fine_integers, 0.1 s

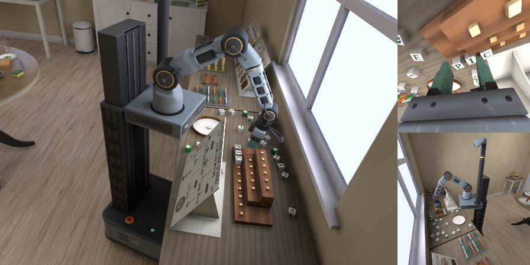R 475 83 118, -18 0 -98, -1 -100 1, 44. Base. Camera 568 -1042 959, -25 76 -60, 92 38 10
47454,8326,11835,31241,-143,-2825,4446,0,0,0

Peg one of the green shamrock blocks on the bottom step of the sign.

50707,13381,11641,31097,-4800,-1538,4446,-1,0,0
